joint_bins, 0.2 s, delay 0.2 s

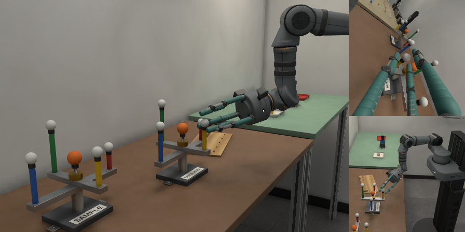R joints 89 -103 75 108 118 100 -122, 568 123 979, 70 70 -17, 12 11 99, 44. Torso joints 845. Base. Camera 327 1143 1253, 30 -92 -24, -95 -31 0

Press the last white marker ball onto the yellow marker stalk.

136 126 115 142 123 128 128 87 128 128 128 128
